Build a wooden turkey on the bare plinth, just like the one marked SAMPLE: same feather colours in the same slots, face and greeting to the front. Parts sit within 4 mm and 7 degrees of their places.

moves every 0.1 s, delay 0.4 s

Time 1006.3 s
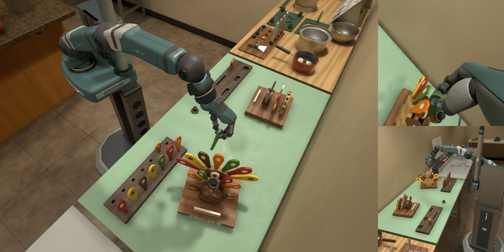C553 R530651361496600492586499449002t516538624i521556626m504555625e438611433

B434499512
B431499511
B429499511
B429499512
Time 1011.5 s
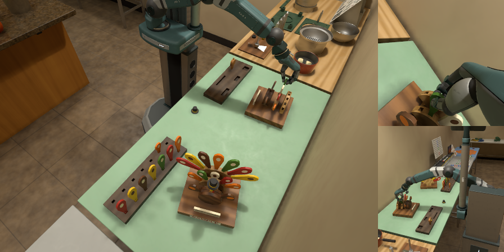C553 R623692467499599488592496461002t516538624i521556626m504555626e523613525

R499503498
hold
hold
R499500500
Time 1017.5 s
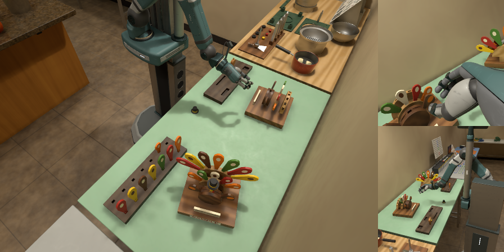C553 R567683449586551508510499400023t515527624i521566625m504566625e475586499

B573499480
B573499481
B571498478
B569498479
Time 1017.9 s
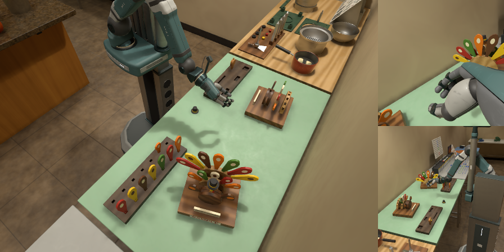C553 R539683420586551502503499400023t515527624i521566625m504566625e450586475

B565499482
B562499483
B558499483
B553499485
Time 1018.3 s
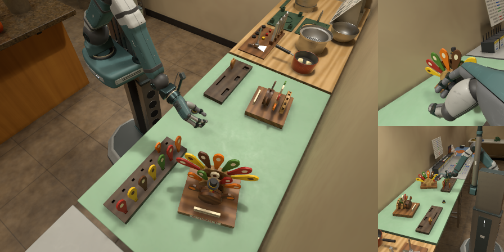C553 R509683391586551497497499400023t515527624i521566625m504566625e424586453

B547499486
B541499488
B535499491
B527500493
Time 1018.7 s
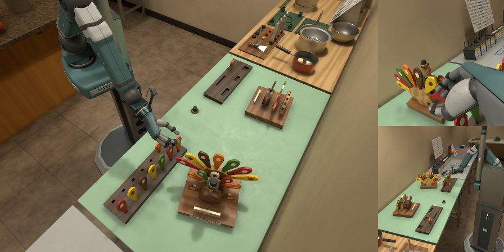C553 R483683370586551493492499400023t515527624i521566625m504566625e402586436

B520500495
B512500496
B506500498
B505500503
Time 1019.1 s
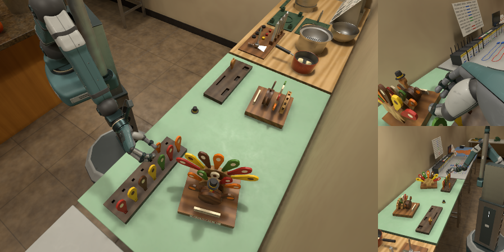C553 R465683356586551490488499401023t515527624i521566625m504566625e388586426

B509500509
B517500518
B525500526
R499500500 B532501534
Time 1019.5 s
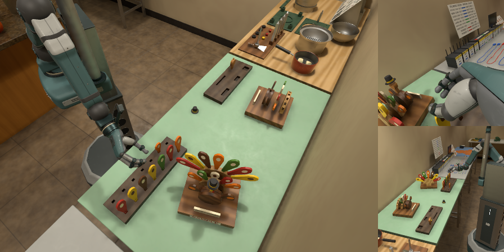C553 R460683353585551489488499401023t515527624i521566625m504566625e385586424

B539501542
R501500501 B545502547
B551502552
B556503557
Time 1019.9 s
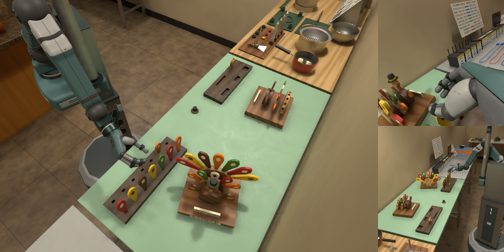C553 R460683354586551494493499400023t515527624i521566625m504566625e380586420

B560503562
B564504566
R500500500 B567504569
B570505571
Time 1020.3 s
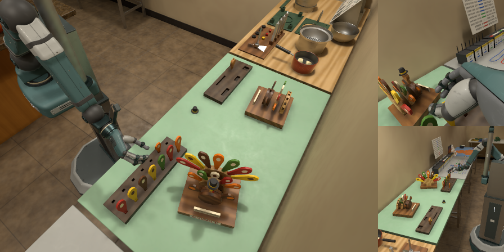C553 R461683358586551506508499400023t515527624i521566625m504566625e372586411

B572505573
B573505574
R500500500500500500500 B573505574
B573506574
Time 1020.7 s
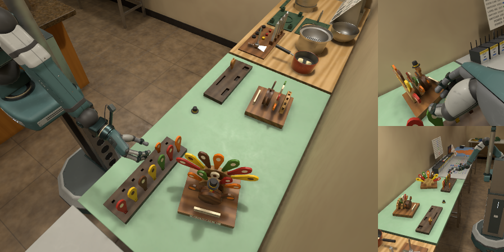C553 R461683363583551523528499404023t515527624i521566625m504566625e363586396

B571505572
B569505568
B566505565
B563504562
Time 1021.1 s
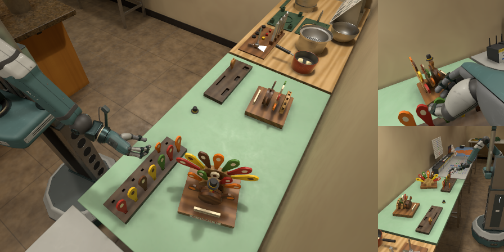C553 R460683368576551541548499413023t515527624i521566625m504566625e357586379

B558504556
R500500500 B553503553
B548503547
R500500500 B542503541
